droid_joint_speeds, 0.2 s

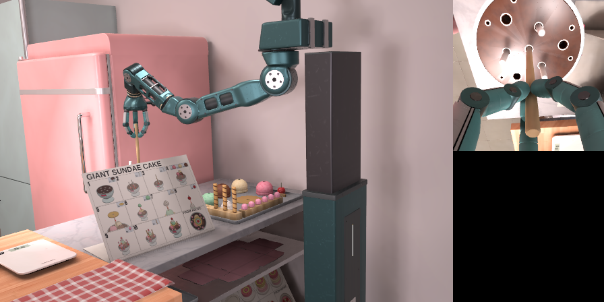R joints -17 67 62 -30 -102 -139, 663 123 341, -1 3 -100, -79 61 3, 5, tips 0 -8 151, 10 6 151, -12 7 152. Torso joints 751. Base. Camera -756 1314 563, 62 -76 -16, -78 -63 -4

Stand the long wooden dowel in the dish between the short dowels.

[0.00, -0.04, 0.00, 0.00, 0.03, 0.02, 1.00, 0.000, 0.000, 0.000, -0.005, 0.000, 0.000, 0.003, 0.005, -0.003, 0.000, 0.000, 0.000, 0.00]
